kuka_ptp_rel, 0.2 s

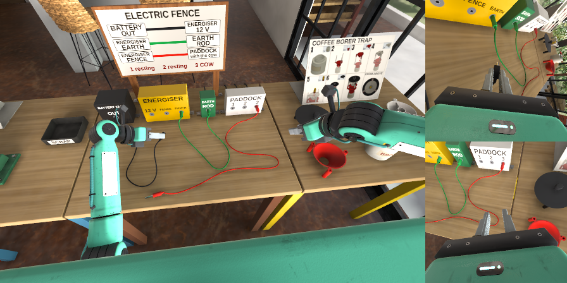R joints 61 82 -78 131 -130 49 42, 513 -335 203, 59 20 -78, 34 -94 1, 29. L joints 17 2 4 96 47 -87 166, 631 146 87, 36 -69 -62, -44 -72 54, 14. Torso joints 708. Base. Camera 128 -9 691, 60 -7 -80, -11 -99 0

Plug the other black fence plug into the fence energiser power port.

R: PTP_REL {A1 -0.03, A2 -0.03, A3 -0.02, A4 -0.01, A5 -0.08, A6 0.00, A7 0.05}
L: PTP_REL {A1 2.06, A2 -4.64, A3 6.67, A4 -2.35, A5 -6.03, A6 -0.91, A7 1.69}
L: GRIP(0.0)
